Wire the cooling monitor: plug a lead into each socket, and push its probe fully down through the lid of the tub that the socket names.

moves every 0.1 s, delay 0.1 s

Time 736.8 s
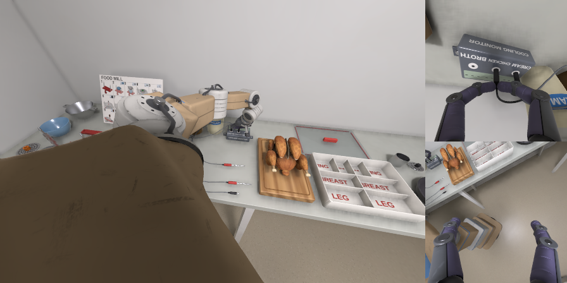C546 R593562186518585550578518440126t500426646i500574647e553509102 L540648421491584554401500484003t500511629i500492629e501568356 E567545

Lt500507501
Lt500502500i500496500
Lt500499500
L499494494i500501500
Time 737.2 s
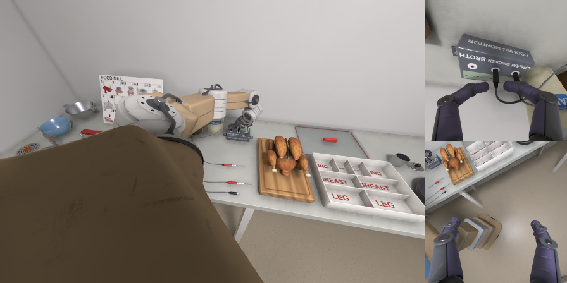C546 R593562186518585550578518440126t500426646i500574647e553510101 L540648421491584554401500484022t500520630i500481630e501568356 E567545

L498487486
L493484476501498496500e476494510
L486485467502494489500
L481489464502491482500
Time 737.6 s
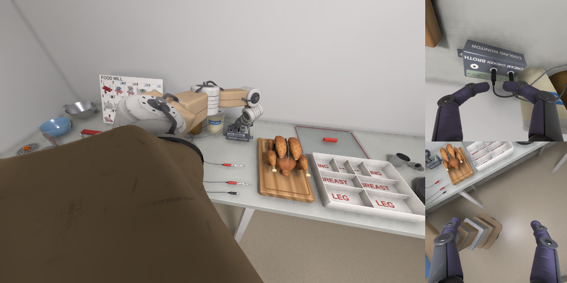C546 R593562186518585550578518440126t500426646i500574647e552510101 L537643412496583555402507481020t500519630i500482630e490566360 E567545

L479493464500488474500
L479498466497486470500
L480500468493485468500
L482502471489485468500
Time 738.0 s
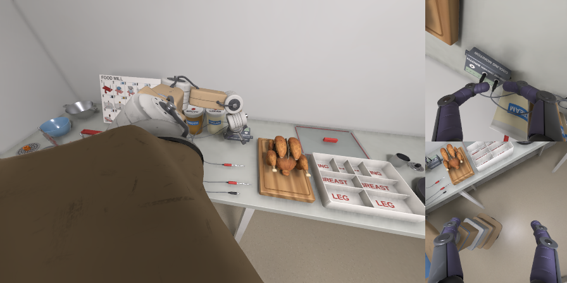C546 R594562186518585550578518440126t500426646i500574647e553509102 L530641398519582555419544462020t500519630i500482630e465560362 E567545

L484503473486486469500
L484504474482487470500
L483504474478487472500
L484504476476487475500
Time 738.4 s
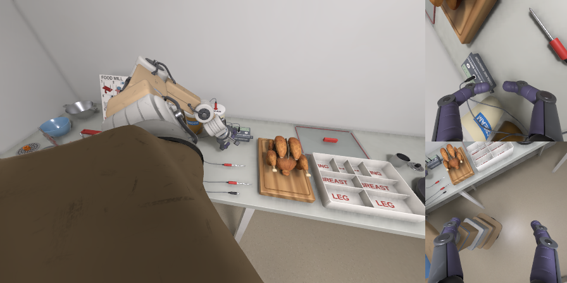C546 R594562186518585550578518440126t500426646i500574647e553509102 L524644386543580541452559435020t500519630i500482630e453547361 E567545

L484506477474488478500
L484509476471488481500
L483511476469488484500
L484513475469489488500
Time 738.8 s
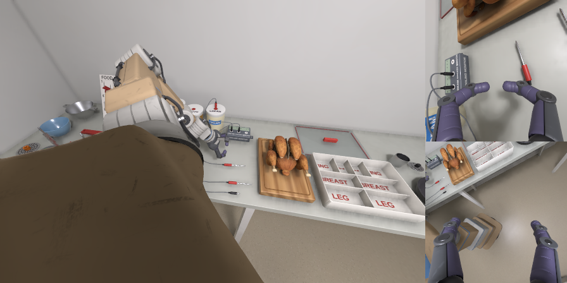C546 R594562186518585550578518440126t500426646i500574647e553509102 L519647377558579521478540411020t500519630i500482630e450543360 E567545

L487516476472491492500
L491518480477493496500
L496519486484496498500
L499515491491498499500
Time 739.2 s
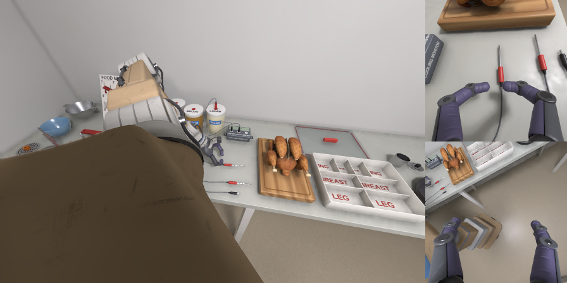C546 R594562186518585550578518440126t500426646i500574647e553509102 L515656367565576498493503400020t500519630i500482630e451549360 E567545

L500507495
hold
hold
L506503500
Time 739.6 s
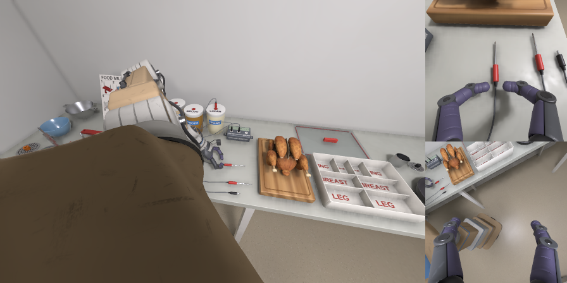C546 R594562186518585550578518440126t500426646i500574647e553509102 L515658366565576496494500400020t500519630i500482630e451551360 E567545

L512507500
L513510499499501501500
L509510498
L505508498
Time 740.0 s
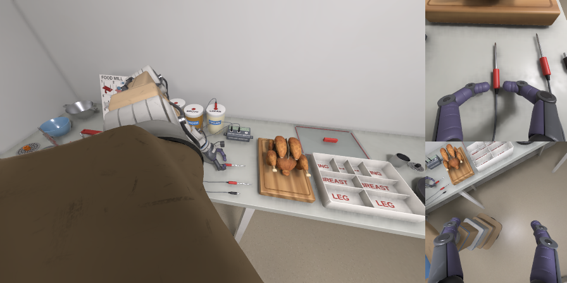C546 R594562186518585550578518440126t500426646i500574647e553509102 L519661366565576495493499400020t500519630i500482630e452556359 E567545

L501505499
L500502499
hold
L499499499
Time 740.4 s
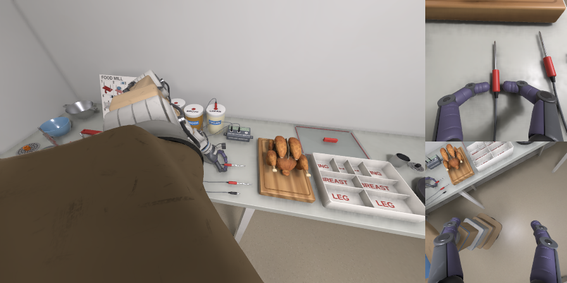C546 R594562186518585550578518440126t500426646i500574647e553509102 L520664366564576495493500400020t500519630i500482630e453559359 E567545

hold
Lt500496500i500505500
hold
Lt500496500i500505500
Lt500497500i500505500
Lt500497500i500505500
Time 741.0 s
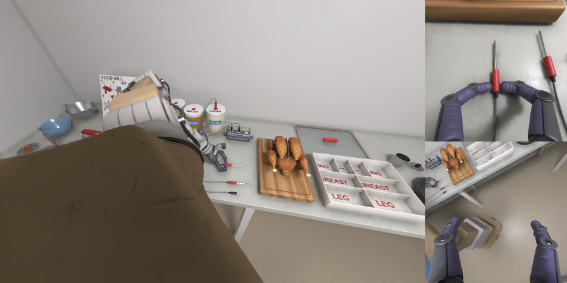C546 R594562186518585550578518440126t500426646i500574647e553509102 L520664366564576495493500400012t500515630i500486630e453559359 E567545

Lt500497500i500505500
Lt500498498i500506497
Lt500490492i500517487
Lt500482486i500527477
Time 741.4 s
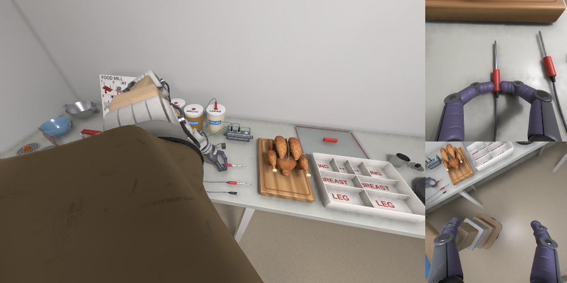C546 R594562186518585550578518440126t500426646i500574647e553509102 L520664366564576495493500400007t500513630i500490631e453559359 E567545

Lt500480485i500529475
L500497499t500480486i500529476
L499488500501501500500t500483489i500525482
L498477501503502499500t500487492i500521486
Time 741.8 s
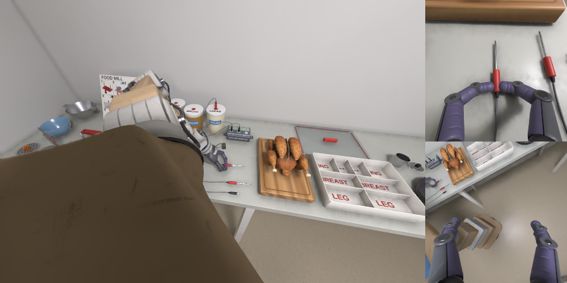C546 R594562186518585550578518440126t500426646i500574647e553509102 L520663366564576495493500400006t500513630i500489631e453559359 E567545

L496465503507506498500t500490494i500517490
L493456506511511498500i500517489
L488449511516514498500t500489493i500518488
L484448516519515498500t500487491i500521485e491451494
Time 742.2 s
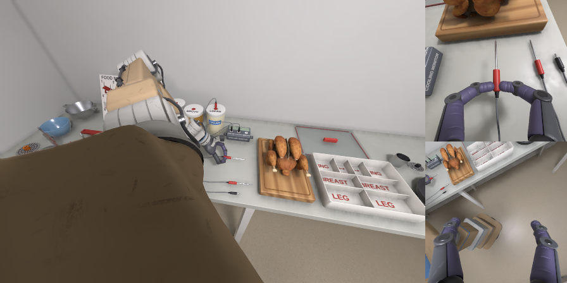C546 R594562186518585550578518440126t500426646i500574647e553509102 L518648369565576497481513403006t500513630i500489631e450546360 E567545

L480452520522515498500t500485489i500524482e489457490
L477455524524514499500t500483488i500526479e491460488
L475460526525513500500t500481486i500529476e497464489
L473463529526511502500t500479484i500531473e497468488
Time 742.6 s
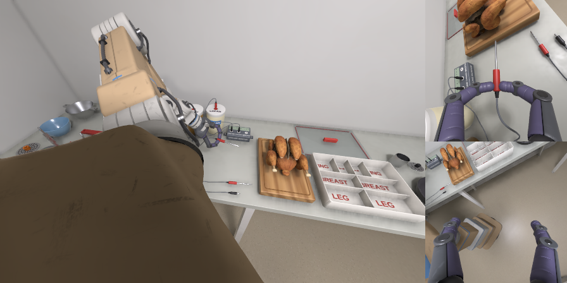C546 R594562186518585550578518440126t500426646i500574647e553509102 L509628379567574509462544418006t500513630i500489631e447526356 E567545

L471466531528509504500e497473488
L470470531528508507500
L470474531527506510500i500531472
L469476532527504512500t500481485i500530474
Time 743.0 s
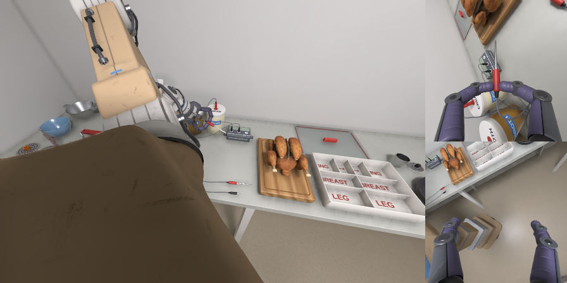C546 R594562186518585550578518440126t500426646i500574647e554509102 L495613394562572532446569451006t500512630i500489631e446512350 E567545

L469477534527502515500t500482487i500527478
L469479534525500517500i500528477
L470481534522498520500t500480485i500530474
L469483535520497522500t500479484i500531472
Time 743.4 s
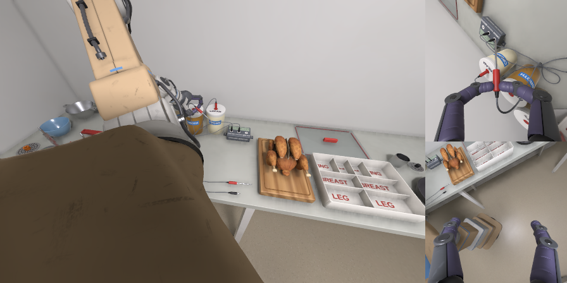C546 R594562186518585550578518440126t500426646i500574647e554509102 L483605408548569555431568475006t500513630i500489631e446507348 E567545

L468485536517495525500e519490502
L467486538514494526500e524492505
L467488538510493526500e526496508
L465489541507492527500
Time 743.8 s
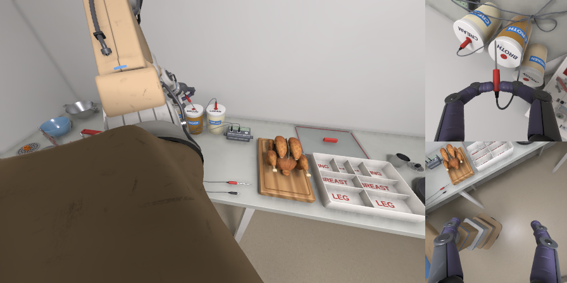C546 R594562186518585550578518440126t500426646i500574647e553509102 L467599427515566574409539483006t500512630i500489631e456502349 E567545

L465491541504491525500
L465494540501491522500
L468498535499492518500
L473502529499493514500e513524515
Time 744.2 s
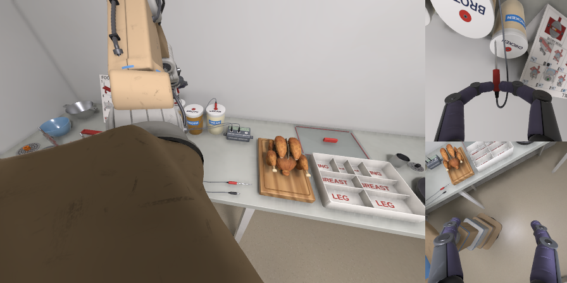C546 R594562186518585550578518440126t500426646i500574647e553509102 L453597443488564576404511475006t500512630i500489631e462506353 E567545

L482505518499496508500e508521512
L488506510
L494503503500499501500t500481485i500530474
Lt500484488i500526479
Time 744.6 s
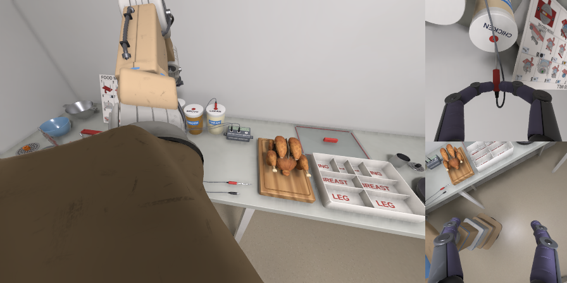C546 R594562186518585550578518440126t500426646i500574647e553509101 L446599450478564574404501471006t500512630i500489631e465514358 E567545

Lt500487491i500521484
Lt500490494i500517489
hold
hold
hold
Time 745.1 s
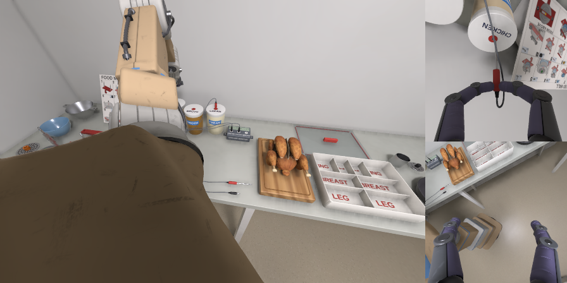C546 R594562186518585550578518440126t500426646i500574647e553509102 L446599451477563574404500470006t500513630i500490631e465515358 E567545

L499499499500499500500
L500499501500496500500
L501500503501494500500
L501500504501494500500
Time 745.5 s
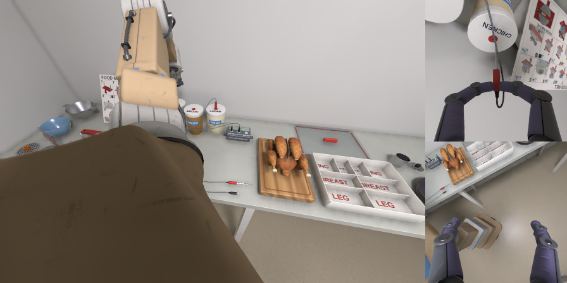C546 R594562186518585550578518440126t500426646i500574647e553509102 L446600451474563573406500467006t500513630i500490631e466516359 E567545

L501500503500494500500
L500500501500493500500
L500500501501493500500
L500500500501494500500
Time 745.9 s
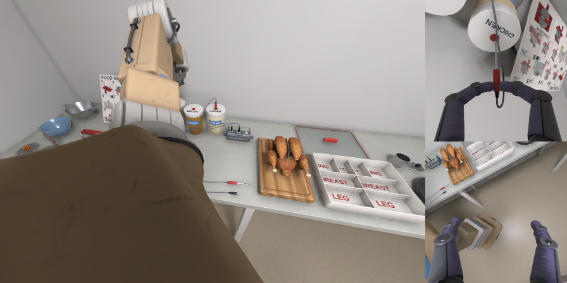C546 R594562186518585550578518440126t500426646i500574647e553509101 L446601453467563570409500458006t500513630i500490631e467519360 E567545

L500501499500495500500
L499501499
L499502499500499500500
L499503498
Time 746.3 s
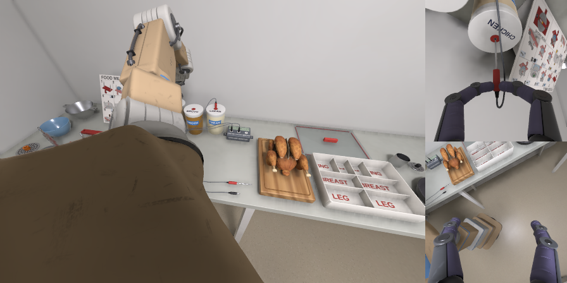C546 R594562186518585550578518440126t500426646i500574647e553509101 L446602453463563568412500453006t500513630i500490631e469523361 E567545

L500503498
L500504498
L499504499
L499504499
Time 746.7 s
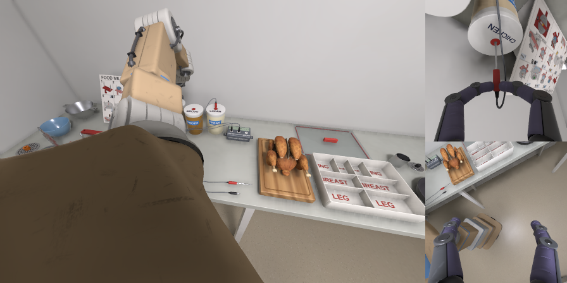C546 R594562186518585550578518440126t500426646i500574647e553509102 L446605453463563568412500452006t500513630i500490631e469525362 E567545

L500502498
L500500498
hold
hold
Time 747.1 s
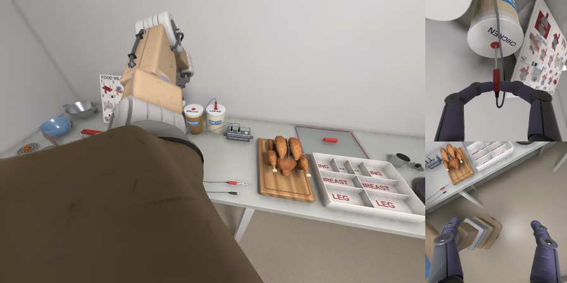C546 R594562186518585549578518440126t500426646i500574647e553509101 L447606453463563568412500453006t500513630i500490631e469526362 E567545

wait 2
L499499499
L499501498
L499502498
L499503498
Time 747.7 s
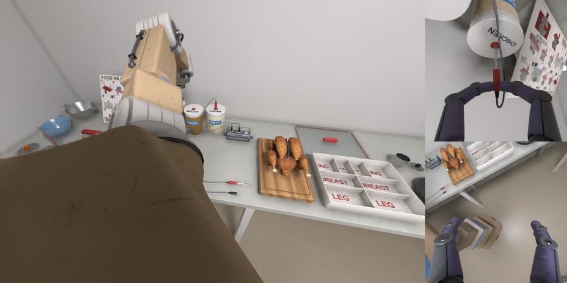C546 R594562186518585550578518440126t500426646i500574647e553509101 L447606453463563568412500453006t500513630i500490631e468526362 E567545

L499503499
L500503499
L500502498
L500502498
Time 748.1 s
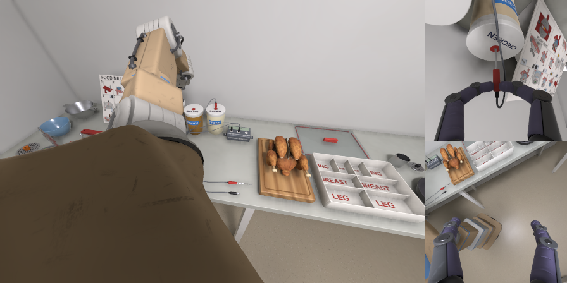C546 R594562186518585550578518440126t500426646i500574647e553509101 L446609453463563568412500452006t500513630i500490631e468528363 E567545

L499503498
L499503498
L499503499t500489492i500518488
L499502499t500487491i500521485
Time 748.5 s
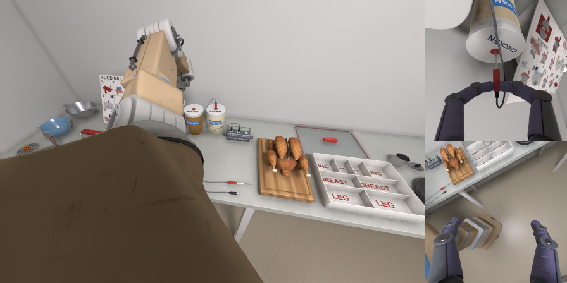C546 R594562186518585550578518440126t500426646i500574647e553509102 L447610453463563569412500453006t500513630i500489631e468530363 E567545

Lt500489493i500518488
L499500498
L499501498
Lt500487491i500521485
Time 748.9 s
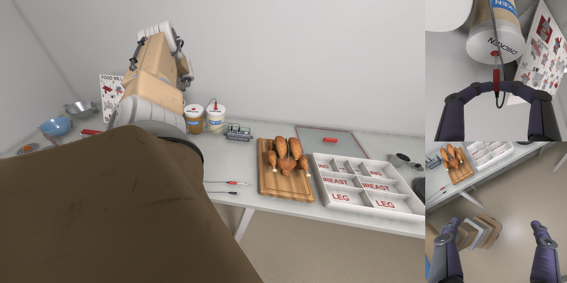C546 R594562186518585550578518440126t500426646i500574647e553509102 L446611453463563568412500453006t500513630i500489631e468530363 E567545

L499501499t500485489i500524482
L499502499t500483487i500526479
Lt500481485i500529476
L499501499t500479484i500531473
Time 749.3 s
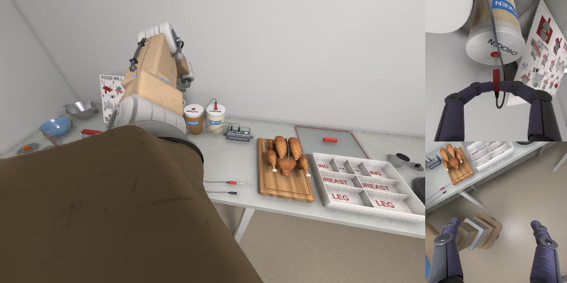C546 R594562186518585550578518440126t500426646i500574647e553509102 L446612454463563569412500453006t500513630i500489631e468531364 E567545

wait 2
L499502499
L499505499
L499507499
L499507499
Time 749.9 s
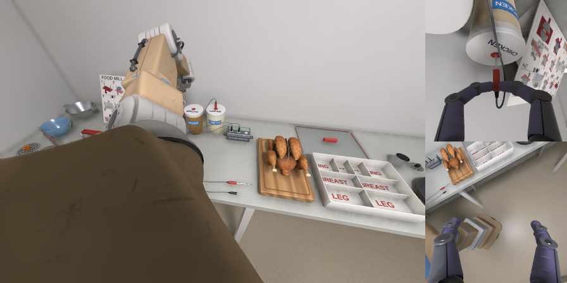C546 R594562186518585550578518440126t500426646i500574647e553509102 L447612454463563569412500453006t500512630i500489631e468532364 E567545

L499507499
L499507499
L499506499
L499506499
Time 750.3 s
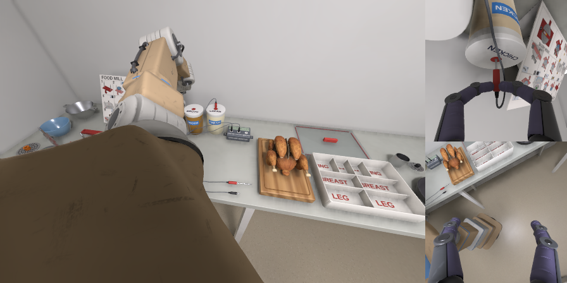C546 R594562186518585550578518440126t500426646i500574647e553509102 L447615454463563569412500453006t500512630i500489631e468534364 E567545

L499506499
L499506499
L499506499
L499506499
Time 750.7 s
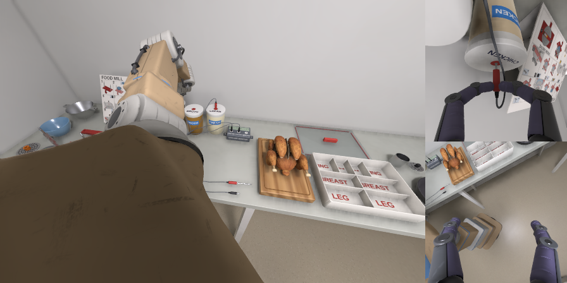C546 R594562186518585550578518440126t500426646i500574647e553509102 L447617454463563569412500453006t500512630i500489631e468535364 E567545

L499506499
L499506499t500478483i500532472
L499506498
L499506499
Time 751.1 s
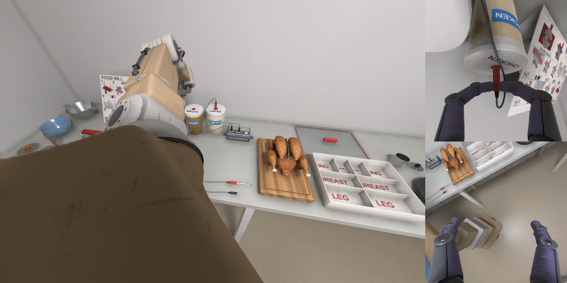C546 R594562186518585550578518440126t500426646i500574647e553509102 L447619454463563569412500453006t500512630i500489631e468537364 E567545

L499506499
L499505499
L499507498
L499508498
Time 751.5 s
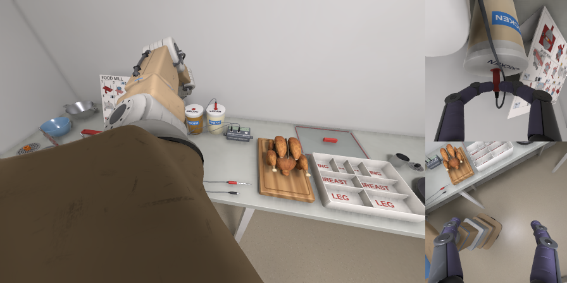C546 R594562186518585550578518440126t500426646i500574647e553509102 L446620454463562569412500453006t500512630i500489631e468539365 E567545

L499509499
L499508499
L499506499
hold
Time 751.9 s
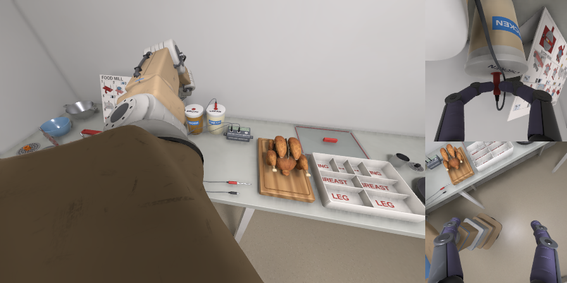C546 R594562186518585550578518440126t500426646i500574647e553509102 L446621454463562569412500453006t500513630i500489631e468540365 E567545

hold
hold
L499502500t500479484i500531474
L499503499t500487490i500520485
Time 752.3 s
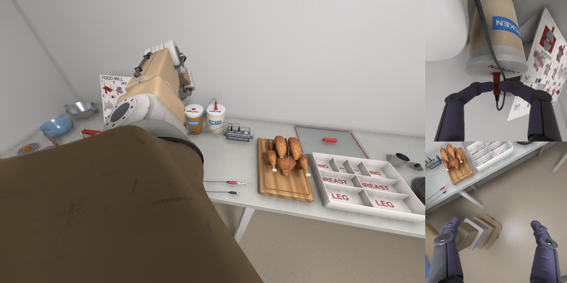C546 R594562186518585550578518440126t500426646i500574647e553509103 L446621454463562569412500453006t500513631i500489631e468540365 E567545

L499502498t500500498i500502496
L499500497t500506501i500492500
L500497496t500507500i500491500e492497499
L501493496i500491501e490496498
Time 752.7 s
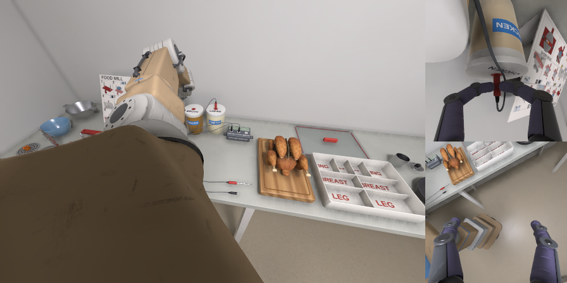C546 R594562186518585550578518440126t500426646i500574647e553509102 L446622453463563568412500453008t500514630i500489629e468539364 E567545

L500494495t500502500i500496501
hold
L500497498
Li500501500
